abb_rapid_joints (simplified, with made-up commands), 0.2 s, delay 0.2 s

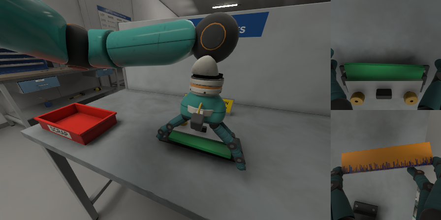R joints 96 38 -82 96 -110 101 45, 508 -125 167, 30 -42 -86, -84 -54 -3, 126, tips 0 -88 138, 12 87 138, -12 51 150. L joints 60 49 -57 112 74 -94 -3, 379 143 49, -7 -2 -100, -28 96 0, 126, tips 0 97 130, 12 -96 132, -12 -97 132. Torso joints 483. Base. Head 41 27. Camera 177 61 268, 67 59 -46, 66 -75 0
T_ROB_R: MoveAbsJ [96.3,37.8,-82.4,95.9,-110.2,101.4,44.8], v10, fine, tool0;
T_ROB_R: g_MoveTo 126.1;
T_ROB_R: Set_thumb [0.0,-88.0,137.8];
T_ROB_R: Set_index [11.5,87.3,138.5];
T_ROB_R: Set_middle [-11.5,51.3,150.1];
T_ROB_L: MoveAbsJ [60.5,48.8,-57.5,112.2,73.8,-94.2,-3.2], v10, fine, tool0;
T_ROB_L: g_MoveTo 126.1;
T_ROB_L: Set_thumb [0.0,97.1,130.1];
T_ROB_L: Set_index [11.5,-96.1,132.4];
T_ROB_L: Set_middle [-11.5,-96.8,132.4];
Set_torso [483.0];
Set_base [0.0,0.0,0.0];
Set_head [41.5,27.4];

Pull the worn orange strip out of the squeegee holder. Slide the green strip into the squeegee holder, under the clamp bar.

T_ROB_R: g_MoveTo 124.8;
T_ROB_R: Set_thumb [0.0,-75.3,144.2];
T_ROB_R: Set_index [11.5,65.1,147.9];
T_ROB_R: Set_middle [-11.5,51.0,150.5];
T_ROB_L: MoveAbsJ [60.3,48.7,-57.8,113.8,73.1,-94.6,-1.9], v40, fine, tool0;
T_ROB_L: Set_thumb [0.0,80.9,142.6];
T_ROB_L: Set_index [11.5,-81.9,142.3];
T_ROB_L: Set_middle [-11.5,-82.1,142.5];
Set_head [41.3,27.3];
